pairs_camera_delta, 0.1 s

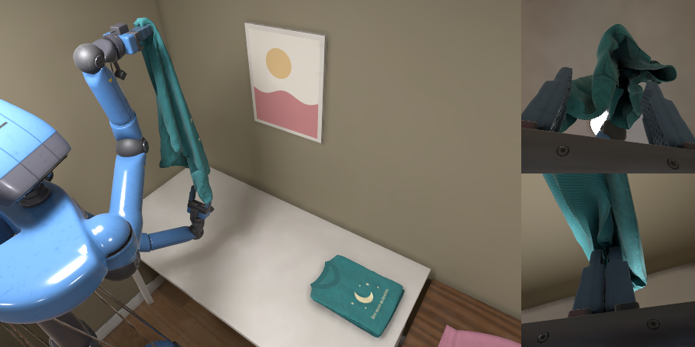R -345 -430 1075, 43 -60 67, -90 -22 38, 6. L -259 77 1566, 20 -87 -45, -89 -35 28, 70. Base. Camera 2286, -8 -77 -64

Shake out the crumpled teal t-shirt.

R: position x=+0 y=+0 z=+0 rotation rx=+0.2 ry=+0.0 rz=+0.0 grip=-3 | L: position x=+4 y=-9 z=-9 | base forward=+0 left=+0 turn_left=+0.0
